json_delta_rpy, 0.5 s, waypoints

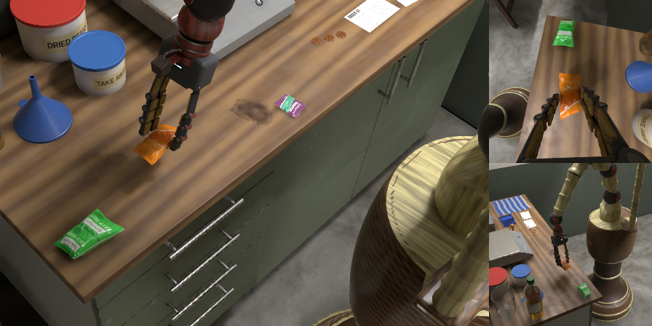R 541 251 94, 2 37 -93, 98 17 9, 49. Camera -90 768 1032, 40 -48 -78, -71 -70 6

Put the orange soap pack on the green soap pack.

{"arm": {"position": {"x": -30.8, "y": 144.1, "z": 2.2}, "rotation": {"roll": 0.6, "pitch": 0.4, "yaw": -6.8}, "grip": 0.24}}
